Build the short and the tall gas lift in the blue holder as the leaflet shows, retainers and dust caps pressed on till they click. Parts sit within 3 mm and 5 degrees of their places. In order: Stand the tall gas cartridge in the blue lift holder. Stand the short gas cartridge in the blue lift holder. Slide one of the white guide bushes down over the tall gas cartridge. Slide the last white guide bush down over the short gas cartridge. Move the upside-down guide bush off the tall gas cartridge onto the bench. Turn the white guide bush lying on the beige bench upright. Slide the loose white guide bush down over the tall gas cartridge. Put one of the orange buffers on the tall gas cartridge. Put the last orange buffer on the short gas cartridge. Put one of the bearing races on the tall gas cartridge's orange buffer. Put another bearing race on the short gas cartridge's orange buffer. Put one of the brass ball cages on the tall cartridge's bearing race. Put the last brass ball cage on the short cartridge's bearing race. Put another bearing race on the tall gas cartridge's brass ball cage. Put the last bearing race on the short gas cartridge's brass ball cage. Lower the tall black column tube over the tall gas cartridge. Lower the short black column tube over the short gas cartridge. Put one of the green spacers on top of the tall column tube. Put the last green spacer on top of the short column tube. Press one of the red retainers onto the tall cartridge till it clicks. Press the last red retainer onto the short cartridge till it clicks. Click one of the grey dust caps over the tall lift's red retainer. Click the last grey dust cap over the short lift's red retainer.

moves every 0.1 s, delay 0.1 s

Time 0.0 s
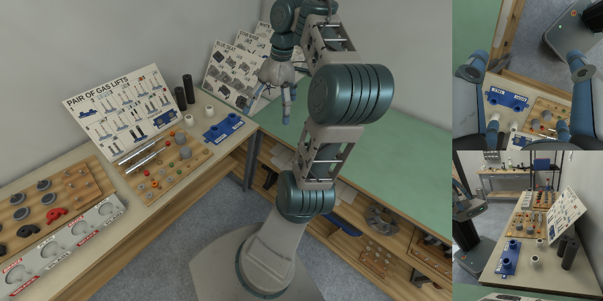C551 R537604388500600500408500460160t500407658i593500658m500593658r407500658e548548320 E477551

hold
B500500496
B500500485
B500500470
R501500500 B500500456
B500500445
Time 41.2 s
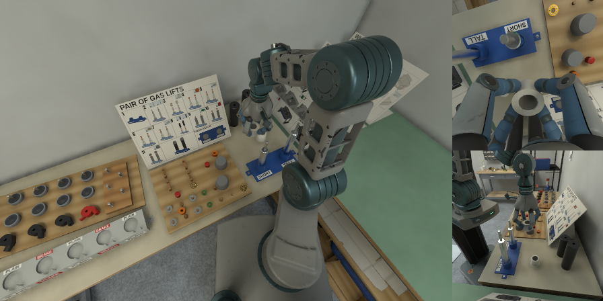C557 R527647375500600501416500554039t500472657i529500657m500530657r471500657e547547317 E501557

R539459495
R540460495
R542462494
R543464494499500499500
R546470494
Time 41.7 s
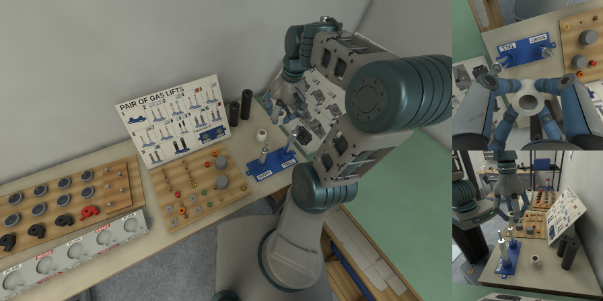C557 R550624372501600500416500554039t500472657i529500657m500530657r471500657e559545301 E501557

R546480494
R535498495
R519513497e509500500
R506514499
hold
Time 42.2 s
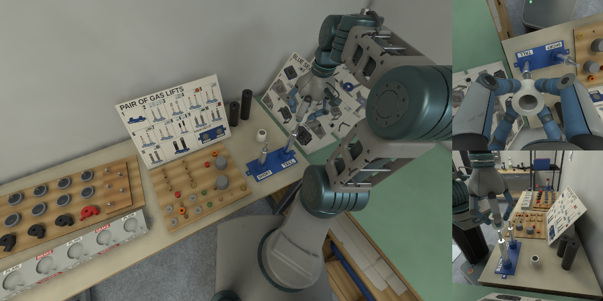C557 R565624370501600500416501553039t500472657i529500657m500530657r471500657e564545299 E501557

hold
hold
R501515500
R502529500
R501535500501500500500
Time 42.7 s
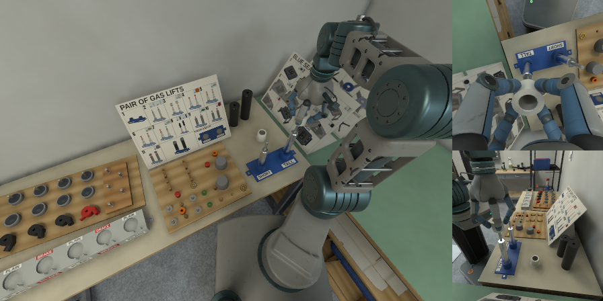C557 R566628370501600500416501554039t500472657i529500657m500530657r471500657e565545300 E501557

R500533500
R500525500
R500519500
R500520500
R500524499500500499500
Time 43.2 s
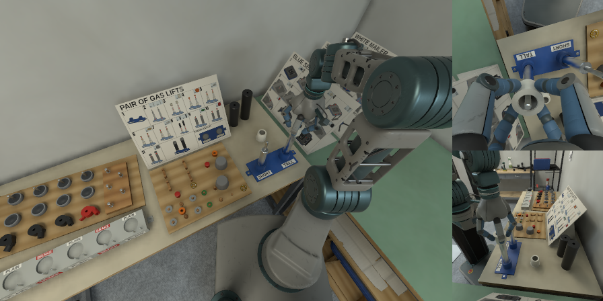C557 R566644370501600500416501554039t500472657i529500657m500530657r471500657e565546306 E501557

R499522500501500494500
R498517499503500487500
R497512499504500483500
R497511499505500481500
R498511499504500480500
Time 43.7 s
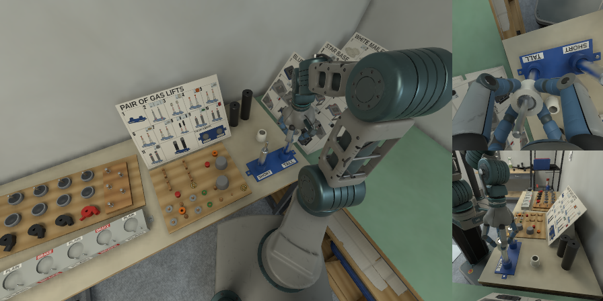C557 R565652370519598504417514554039t500472657i528500657m500529657r470500657e560546309 E501557

R497512499504500479500
R497512500504501480500
R498514500504500481500
R500520500503500486500
R501526500502500492500
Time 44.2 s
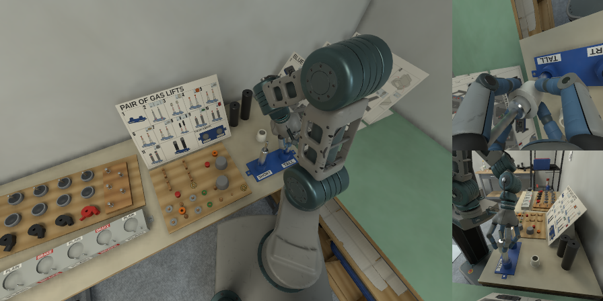C557 R565659370551585512426537556042t500470658i530500657m500531657r468500658e543549321 E501557

R502531500i492500498m499492498r511500496
R502533500
R502531500m499492499
R502527500m499492499
R502517500m499492498
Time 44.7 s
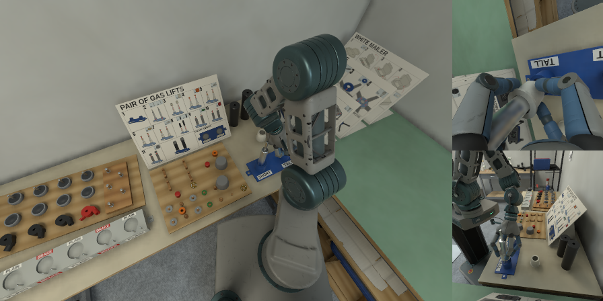C557 R565672370553584512426538556042t500470658i530500657m500531657r469500658e536554331 E501557

Rm498492498
Rm498492498
Rm498492498
Rm498492498
R500500500500500500500i492500498m498492498
Rm498492498
Rm498492498
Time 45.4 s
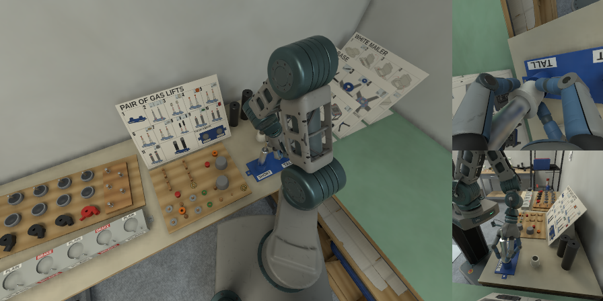C557 R564675370552585513426537556042t500470658i530500657m500531657r469500658e535556333 E501557

Rm498491498
R500500500500500500500m498491498
Rm498492498
Rm498492498
Rm498492497
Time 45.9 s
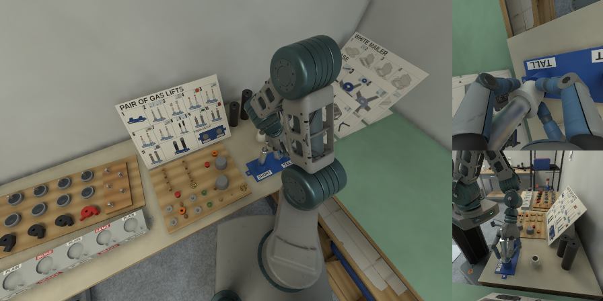C557 R564675370551585512425537556042t500470658i531500657m500531657r469500658e535555333 E501557

Rt500505499i495500499m499494498r508500497
Rt500501500i498500500m500498500r502500500
Rt500499500i501500500m500501500r499500500
Rt500497500i503500500m500504500r496500500
Rt500494499i506500500m500506500r495500499
Rt500490499i510500500m500510500r491500499
Rt500493499i507500500m500506500r494500499
Ri503500500m500502500r497500500
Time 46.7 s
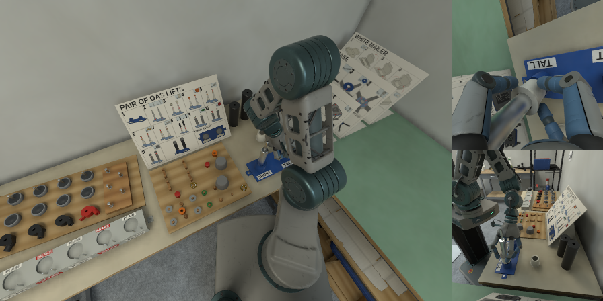C557 R564675370552585512426537556059t500462657i538500658m500539658r461500658e535556333 E501557

hold
Rt500501500r501500500
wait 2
R500498500i499500500m500499500r501500500
R501486500500501498500t500502500i495500499m500495499r505500499
R503472500t500501501i499500500m500499500r501500500
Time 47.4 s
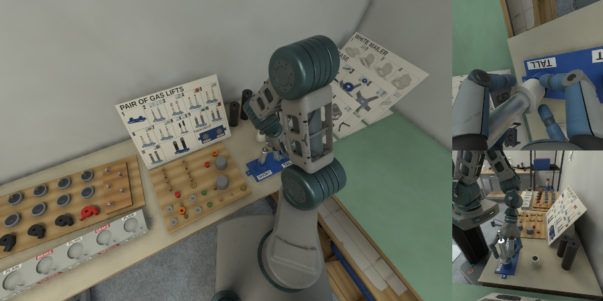C557 R564674370552585512426537556060t500461657i539500658m500539658r460500658e535555333 E501557

R502462500
R502458500500500501500
R502460501498500507500
R502464501496500513500t500500499
R504467501496500517500
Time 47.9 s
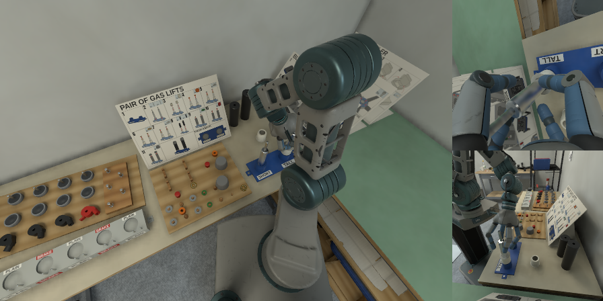C557 R565654370547587511424534556057t500462658i538500658m500538658r462500658e548546314 E501557

R503469501496500519500
R503469501496501519500
R503469501495500519500
R503469501495500519500
R504469502496500518500
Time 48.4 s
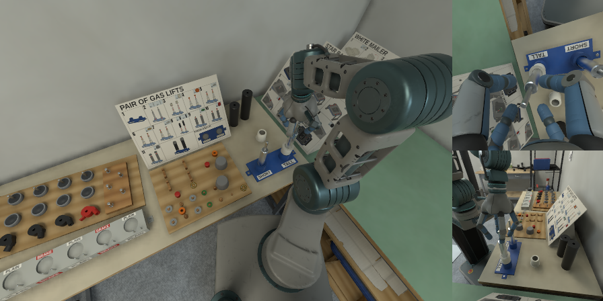C557 R565639370519598505417514554057t500462657i538500658m500538658r462500658e559545303 E501557

R503466509498501513500
R501468518499502507500
R497492530499503503500
R493519538499504501500
R488535540500504501500
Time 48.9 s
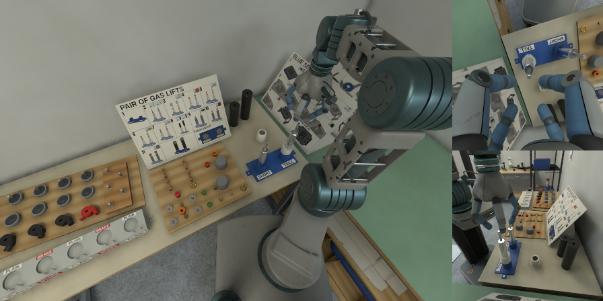C557 R565625377501600501417500556057t500462657i538500658m500538658r462500658e563546306 E501557

R483539535500504500500
R476540528501504500500
R470540523501504500500
R467541517501504500500
R468542514501504500500
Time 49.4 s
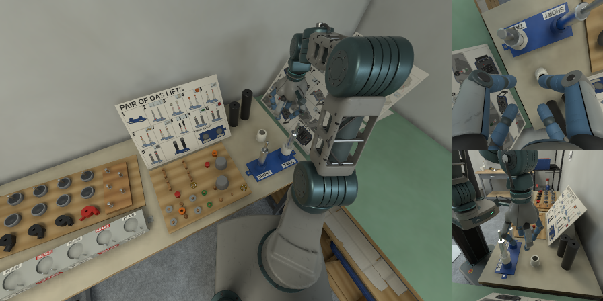C557 R553647394500600499422501562057t500462657i538500658m500538658r462500658e555552331 E501557

R473546510501504500500
R480548507501504500500
R489542503501503500500
R496531501
R499517500
